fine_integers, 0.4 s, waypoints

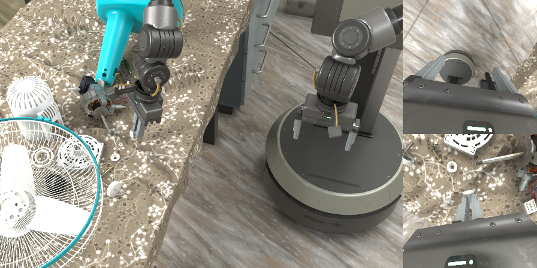R 545 -546 40, 20 -19 -96, -70 -72 0, 9. L 521 -83 143, 0 0 -100, 0 -100 0, 110. Camera 1344 -108 1160, -59 -19 -79, -29 96 -2
54521,-54614,4021,27881,-11365,3936,890,52108,-8324,14342,-31398,11,24,11000

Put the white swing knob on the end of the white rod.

53468,-58089,10021,27837,-11335,3922,496,52081,-8324,14260,-31406,10,13,11000
